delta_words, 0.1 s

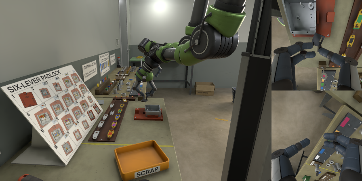R 121 264 1138, 0 100 0, -88 0 -47, 32, tips 0 -25 130, 12 24 131, -12 24 131. L 43 296 830, 0 100 0, -98 0 17, 10, tips 0 14 129, 12 -17 131, -12 -9 128. Base. Camera 372, -1 30 95, 100 2 0

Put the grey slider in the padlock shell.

R right 0 open 1t500500499i500500500m500500500 L right 16 down 5 near 50 ccw 19 close 10t500495497i500508496m500499500
